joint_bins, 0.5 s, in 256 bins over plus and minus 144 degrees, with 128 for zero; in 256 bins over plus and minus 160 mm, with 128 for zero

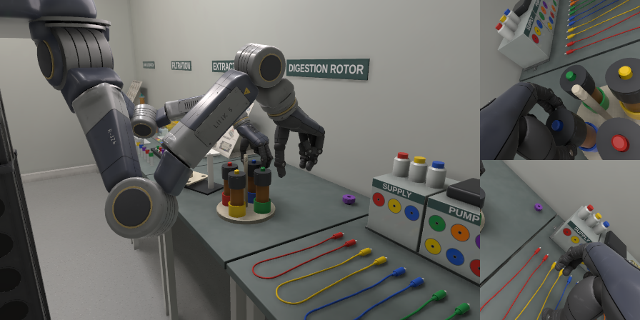R joints 71 43 -43 106 50 -97 -11, 451 -380 1032, 0 0 -100, 99 15 0, 57, tips 15 10 124, 24 83 125, 6 83 125, -10 40 66, -21 39 60. L joints 7 51 -45 63 52 -69 -32, 578 -25 916, 0 1 -100, -45 89 1, 45, tips 16 -16 124, 24 -77 125, 6 -76 125, -10 -40 58, -21 -41 53. Torso joints 630. Base. Camera 27 -891 1245, 48 83 -29, 87 -50 -1

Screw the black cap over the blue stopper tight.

128 128 128 128 128 128 128 152 128 128 128 128 128 128 128 128 128 128 128 128 128 128 128 122 138 131 107 143 116 92 116 128 139 129 128 122 128 128 123 129 128 128 129 127 128 128 128 128 128 128
